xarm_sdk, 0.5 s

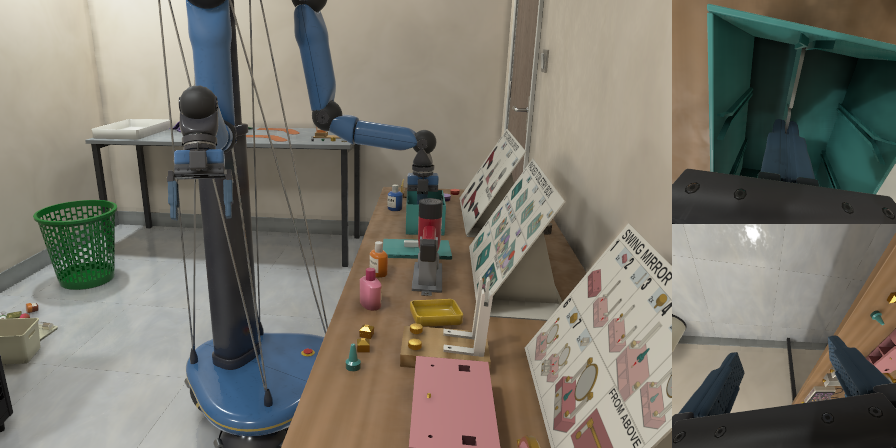R 325 -527 1011, 27 -34 -90, 76 65 -2, 94. L 428 313 807, 1 0 -100, 90 43 0, 2. Base. Camera 1126 -1280 1336, -51 80 -31, 84 54 -1
right.set_servo_cartesian([325.3, -527.2, 1011.4, -178.8, 25.7, 131.4])
right.set_gripper_position(850)
left.set_servo_cartesian([428.4, 312.9, 806.5, 179.7, 0.3, 115.2])
left.set_gripper_position(16)
base.move(0.0, 0.0, 0.0)

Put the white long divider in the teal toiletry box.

right.set_servo_cartesian([325.5, -527.0, 1011.5, -178.8, 25.7, 131.4])
left.set_servo_cartesian([428.5, 312.8, 804.3, 179.7, 0.3, 115.2])
left.set_gripper_position(133)
